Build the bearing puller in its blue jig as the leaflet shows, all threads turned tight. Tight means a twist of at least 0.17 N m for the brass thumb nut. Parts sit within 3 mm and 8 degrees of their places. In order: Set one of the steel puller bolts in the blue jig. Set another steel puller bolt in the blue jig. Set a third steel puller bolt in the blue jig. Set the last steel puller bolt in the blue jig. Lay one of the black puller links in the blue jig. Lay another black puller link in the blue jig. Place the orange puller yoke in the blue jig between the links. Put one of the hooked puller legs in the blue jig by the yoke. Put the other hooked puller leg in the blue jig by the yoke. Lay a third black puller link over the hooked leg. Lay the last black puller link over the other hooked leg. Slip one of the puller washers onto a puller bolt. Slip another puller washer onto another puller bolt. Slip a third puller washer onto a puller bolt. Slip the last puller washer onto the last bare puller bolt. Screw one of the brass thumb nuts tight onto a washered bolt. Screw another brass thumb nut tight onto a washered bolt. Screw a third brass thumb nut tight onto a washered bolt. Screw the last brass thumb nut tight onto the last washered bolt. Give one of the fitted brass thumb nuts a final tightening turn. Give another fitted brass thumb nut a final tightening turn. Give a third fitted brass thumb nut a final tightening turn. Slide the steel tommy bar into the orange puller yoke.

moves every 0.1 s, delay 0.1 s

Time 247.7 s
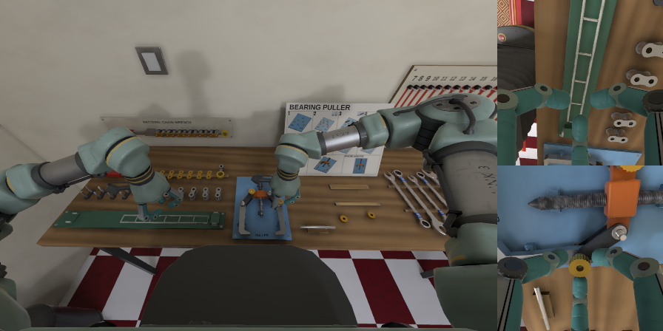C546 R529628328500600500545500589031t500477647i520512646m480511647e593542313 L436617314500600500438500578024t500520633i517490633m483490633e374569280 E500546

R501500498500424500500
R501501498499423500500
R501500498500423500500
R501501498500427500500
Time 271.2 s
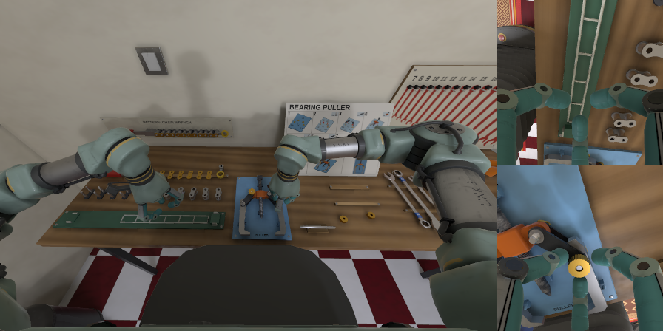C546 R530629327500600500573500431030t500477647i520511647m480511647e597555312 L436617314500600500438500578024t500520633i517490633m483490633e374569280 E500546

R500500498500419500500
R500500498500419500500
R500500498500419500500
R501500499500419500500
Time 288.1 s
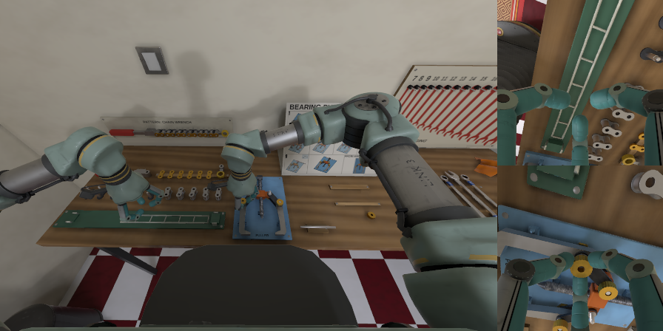C546 R496628327501600500526500597018t500484646i515509646m485509646e563545321 L422617314500600500424500565024t500520633i517490633m483490633e367566268 E500546

R501500499500508500500t500513494i483490491m519489489
R502500499500519500500t500512495i484491492m517490490
R502500499501539501500t500511495i486492493m516491491
R502500499501556501500t500510495m515492492
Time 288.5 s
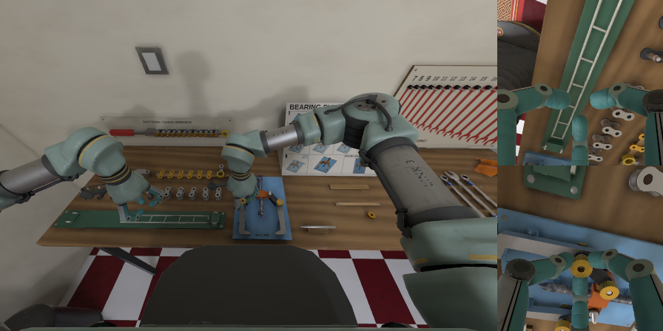C546 R497628327501600500532500595019t500484646i516509646m485509646e563546321 L422617314500600500424500565024t500520633i517490633m483490633e367566268 E500546

R501501498501569500500t500510495i487493493m514492492
R501500498500574500500i487494494m513492493
R501500498500577500500t500510496e503526500 Le505504508
R501500498500578500500i488494494m513493493
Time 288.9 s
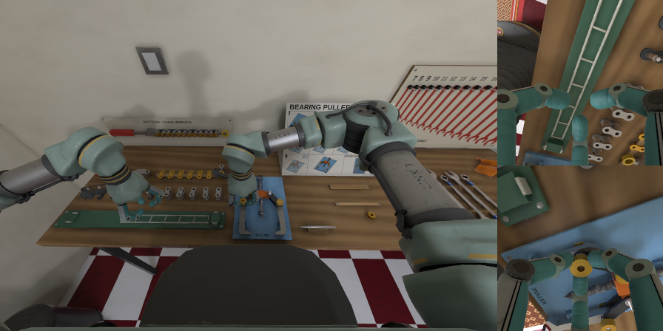C546 R497628327500600500583500556019t500483646i516509646m485509646e564550321 L422617314500600500424500565024t500520633i517490633m483490633e367566268 E500546

R501501498501578500500
R502501498501578500500m512493493
R501501498501578500500
R501501498500578500500t500509496m512493494
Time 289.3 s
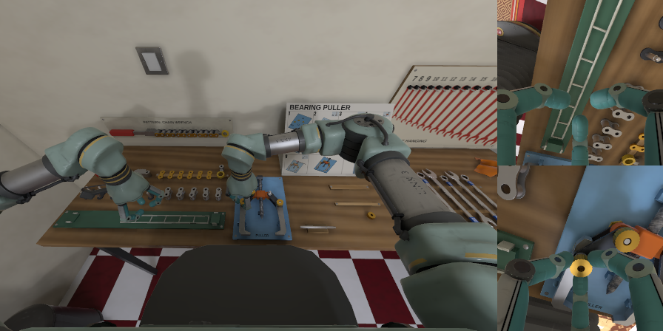C546 R497628327500600500597500476019t500483647i516509646m485509646e566557321 L422617314500600500424500565024t500520633i517490633m483490633e367567268 E500546

R501500498500578500500
R501500498500578500500
R501500498500577500500e500530496
R501501498500577500500
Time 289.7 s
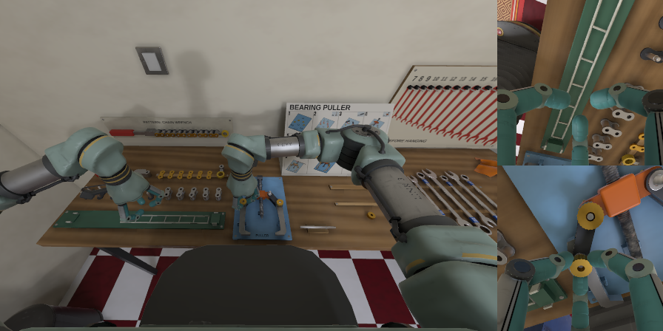C546 R497628327500600500547500412019t500483647i516509646m485509646e567563320 L422617314500600500424500565024t500520633i517490633m483490633e367567268 E500546

R501501497500578500500
R501501497500578500500
R501500497500578500500
R501500497500578500500e495516497
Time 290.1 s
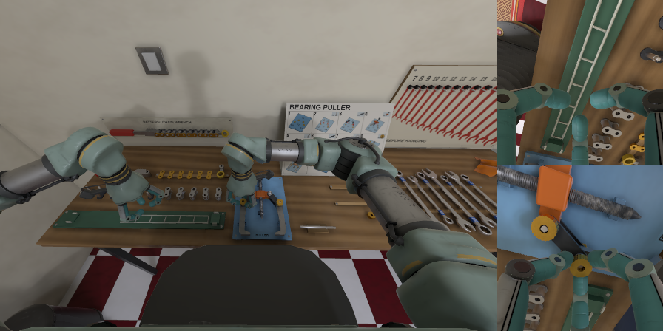C546 R497628327500600500466500406019t500483647i516509646m485509646e567572319 L422617314500600500424500565024t500520633i517490633m483490633e367567268 E500546

R501500498500578500500e497510498
R500501498500574500500e497502500
R500500498500554500500i488495495m511492494
R500500498500531500500
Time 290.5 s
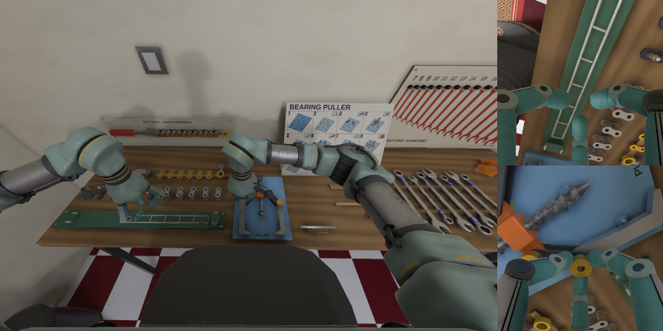C546 R497628327500600500408500462019t500483647i516509646m485509646e566576318 L422617314500600500424500565024t500520633i517490633m483490633e367567268 E500546

R500500498500513500500
hold
hold
hold
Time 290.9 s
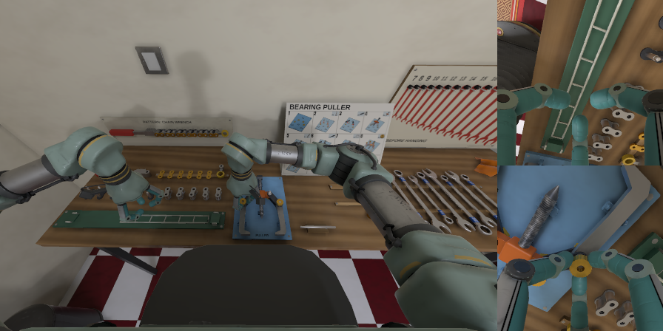C546 R497628327500600500401500488019t500483647i515509646m484508646e566575318 L422617314500600500424500565024t500520633i517490633m483490633e367567268 E500546

R501501498500499500500t500507497i492496496m509495496
R501501498500494500500t500502499i497498499m503498499
R501500498500474500500t500499500i501500500m499500500
R501500498500451500500t500498500i502501500m498501500
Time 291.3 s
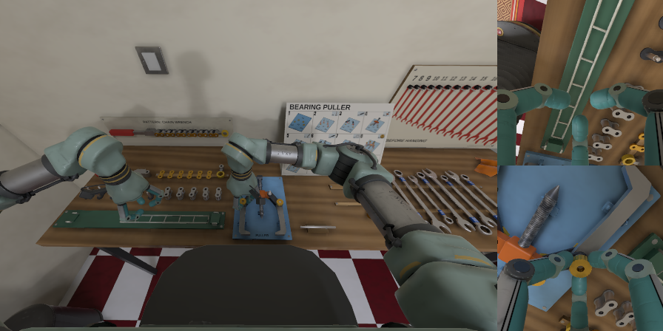C546 R497628327500600500401500485020t500482647i516510646m483508646e566575318 L422617314500600500424500565024t500520633i517490633m483490633e367567268 E500546

R501501498500433500500t500497500i503502500m498502500
R501500499500425500500t500496500i504502500m498503500
R501500499500422501500i502501500
R501500499500421500500t500497500i502501500
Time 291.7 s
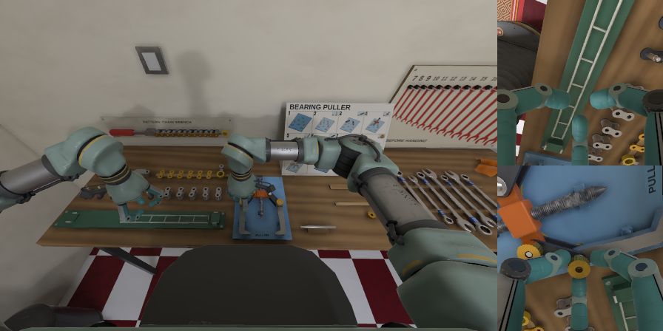C546 R497628327501600500433501426027t500479647i519511646m481510647e567569319 L422617314500600500424500565024t500520633i517490633m483490633e367567268 E500546

R501500498500420500500i501500500
R501500498500420500500
R501500498499420500500
R501500498499420500500m500501500
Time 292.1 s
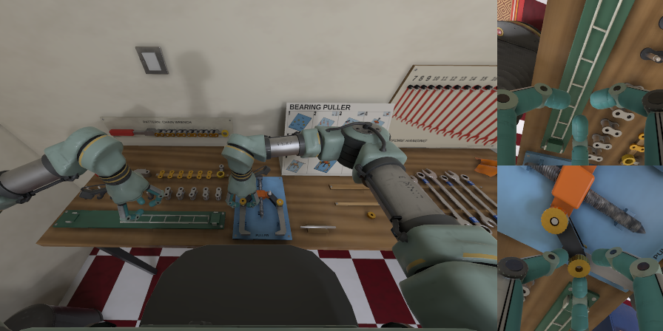C546 R497628327500600500512500401030t500476647i520512647m480511647e566561320 L422617314500600500424500565024t500520633i517490633m483490633e367567268 E500546

R501500499500420500500
R501500499500420500500
R501500499500420500500
R501500498500420500500
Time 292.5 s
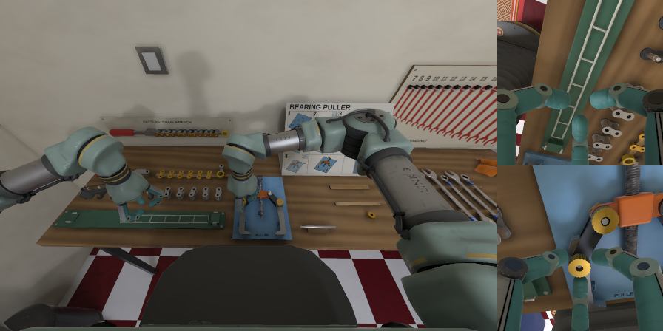C546 R497628327500600500583500444031t500476647i520512647m480512647e565553321 L422617314500600500424500565024t500520633i517490633m483490633e367567268 E500546

R501500498500420500500e495488500
R501500498500420500500
R501500498499420500500
R500500499499420500500
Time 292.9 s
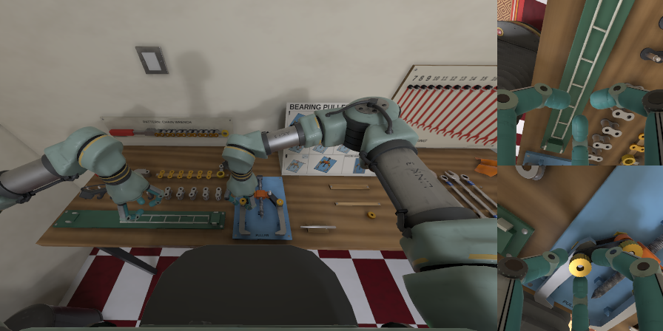C546 R497628327500600500596499527031t500476647i520512647m480512647e564547321 L422617314500600500424500565024t500520633i517490633m483490633e367567268 E500546

R501500499500420500500
R501500499500420500500
R501500498500420500500
R501500498500420500500
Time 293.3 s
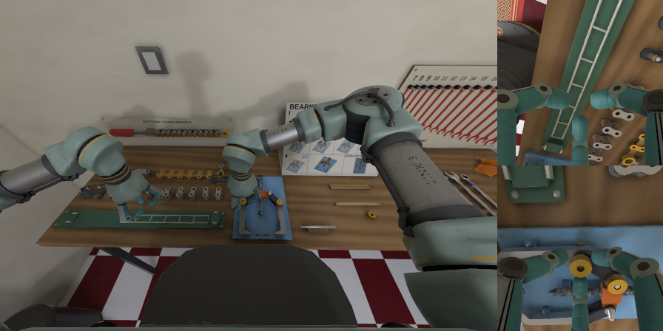C546 R497628327500600500542499591031t500476647i520512647m480512647e562542320 L422617314500600500424500565024t500520633i517490633m483490633e367567268 E500546

R501500498499420500500
R501500498500420500500
R501500498500420500500
R501500498500424500500
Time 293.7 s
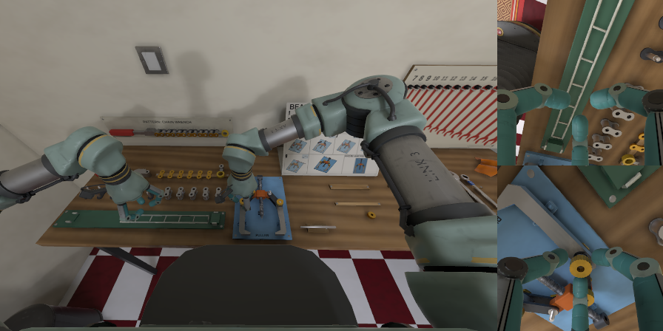C546 R497628327500600500459500591031t500476647i520512647m480512647e560538320 L422617314500600500424500565024t500520633i517490633m483490633e367567268 E500546

R501500498500443500500
hold
hold
hold
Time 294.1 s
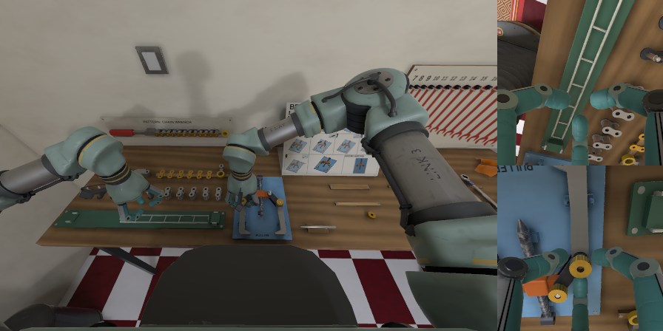C546 R497628327500600500415500553031t500476647i520512647m480512647e559535319 L422617314500600500424500565024t500520633i517490633m483490633e367567268 E500546

hold
hold
R501500498500501500500t500505500i497498500m504498500
R501500498500502500500t500506500i496498500m504497500
R501501498500504500500i496498500m504497500
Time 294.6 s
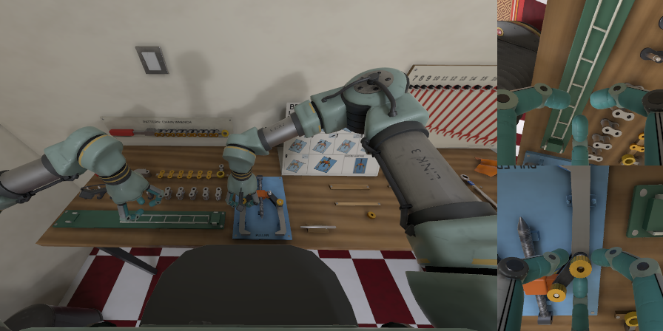C546 R497628327500600500414500552028t500478647i519511647m481511647e559535319 L422617314500600500424500565024t500520633i517490633m483490633e367567268 E500546

R501501499500510500500t500506500i496497500m505497500
R501501499500529500500t500501500i499500500m501499500
R501501498500551500500t500505498i495497498m506496497
R501501498500568500500t500508496i490495495m510493494e505518503
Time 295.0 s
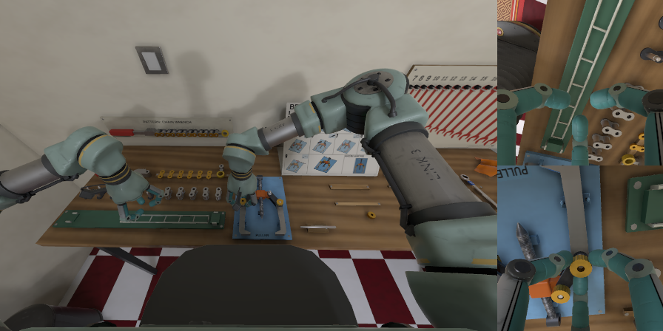C546 R497628327500600500424500565022t500482648i517510647m483510648e559535319 L422617314500600500424500565024t500520633i517490633m483490633e367567268 E500546

R501501498500577500500t500507496m509494495
R501500498500580500500
R501500498501582500500t500507496i490496495m509493495
R501500498501582500500t500508496i488495494
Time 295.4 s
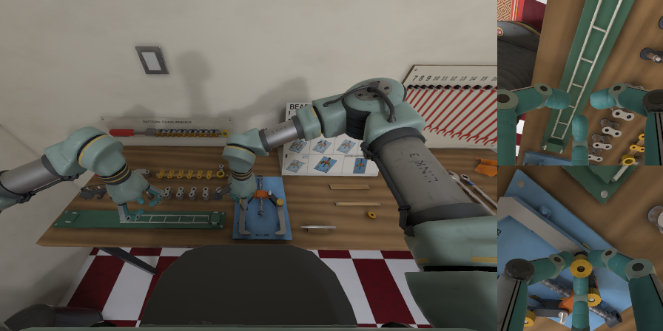C546 R497628327500600500494500600020t500483646i516509646m485510646e561539320 L422617314500600500424500565024t500520633i517490633m483490633e367567268 E500546

R501500498501582500500t500509496i487495494m511492494
R501500498500582500500
R501500498500582500500
R501500498500582500500e504525502
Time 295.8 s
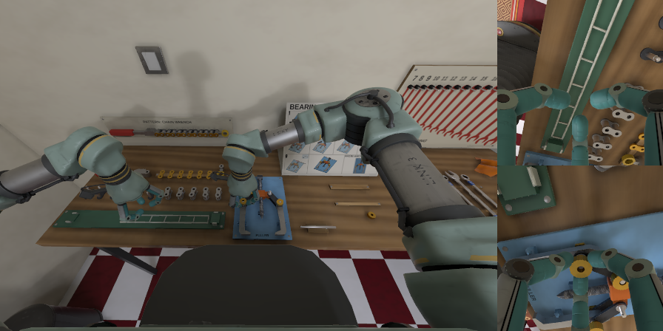C546 R497628327500600500573500568019t500483646i516509646m485509646e562543320 L422617314500600500424500565024t500520633i517490633m483490633e367567268 E500546

R501500498500582500500 Le505504508
R501500498501582500500
R501500498501582500500
R501500498500582500500
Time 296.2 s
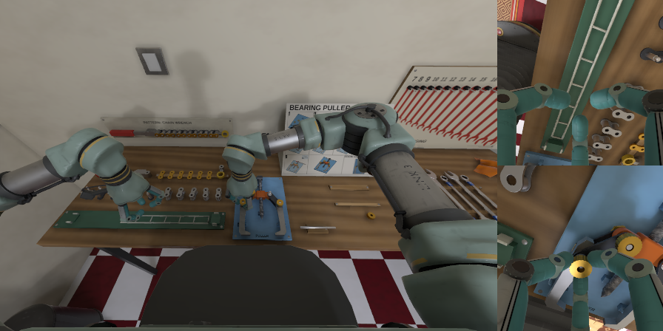C546 R497629327500600500599500487019t500483646i516509646m485509646e564550321 L422617314500600500424500565024t500520633i517490633m483490633e367567268 E500546

R501500498500582500500
R501500498500582500500
R501500498500581500500
R501500498500581500500
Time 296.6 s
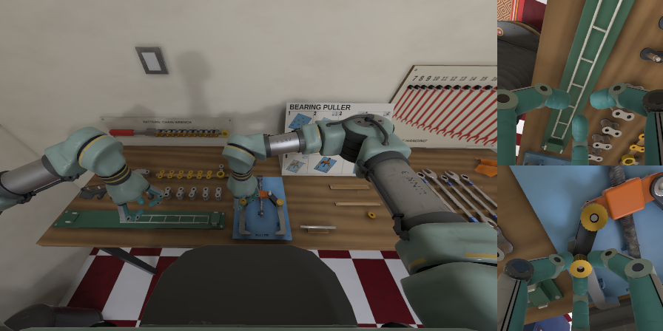C546 R497629327500600500553500415019t500483646i516509646m485509646e566556321 L422617314500600500424500565024t500520633i517490633m483490633e367567268 E500546

R501500498500581500500
R501500498500582500500
R501500498500582500500
R501500498500582500500
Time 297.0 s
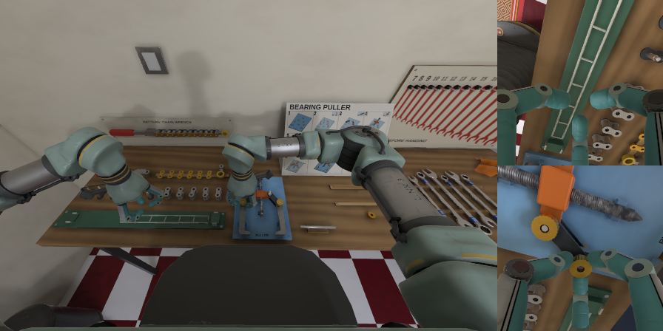C546 R497629327500600500469500405019t500483646i516509646m485509646e567563320 L422617314500600500424500565024t500520633i517490633m483490633e367567268 E500546

R501500498500582500500
R501500498500582500500
R501500498500582500500
R500500498500582500500
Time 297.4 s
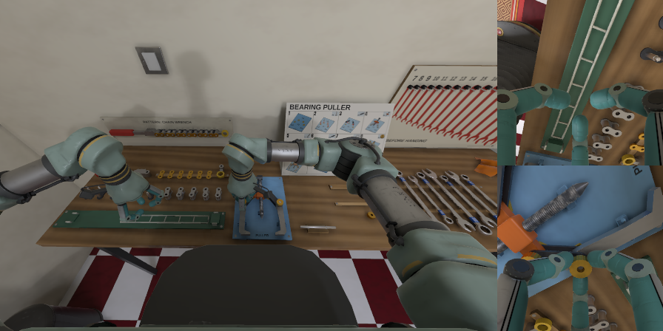C546 R497629327500600500407500464019t500483646i516509646m485509646e567571319 L422617314500600500424500565024t500520633i517490633m483490633e367567268 E500546

R500500498500577500500
R500500498500557500500i487496494m511491494
R501500498500533500500
hold
